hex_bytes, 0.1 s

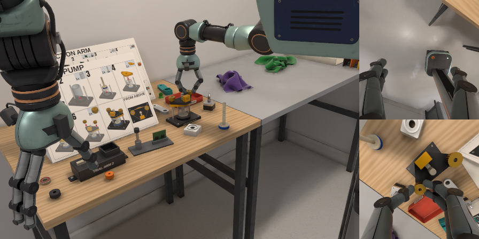R 16 470 1205, 0 100 0, -100 0 4, 17, tips 0 -17 145, 12 16 146, -12 17 147. L -205 321 419, 0 100 0, 45 0 89, 126, tips 0 75 145, 12 -74 147, -12 -74 147. Base. Camera 586, -2 45 90, 100 5 0

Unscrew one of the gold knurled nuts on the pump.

7F87FB7FA8047F456BFCC800800800800800800800800800800800800800800800000800800800800800800800800800800800800
